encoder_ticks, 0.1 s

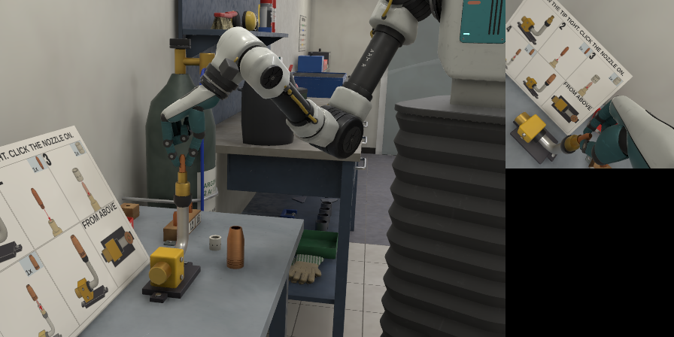R joints 20 14 104 -13 -98 43, 487 -379 1036, 1 0 -100, 65 -76 0, 0, tips 14 36 125, 17 57 126, 7 44 63, -10 42 56, -22 42 51. Torso joints 462. Base. Camera 1182 364 1256, -75 -62 -23, -64 77 2
2279,2211,3227,1899,936,2540,0,14,36,125,17,57,126,7,44,63,-10,42,56,-22,42,51,462,0,0,2048

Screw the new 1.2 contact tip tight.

2322,2164,3159,1784,888,2646,0,17,51,119,19,42,120,7,44,63,-10,42,56,-22,42,51,462,0,0,2048
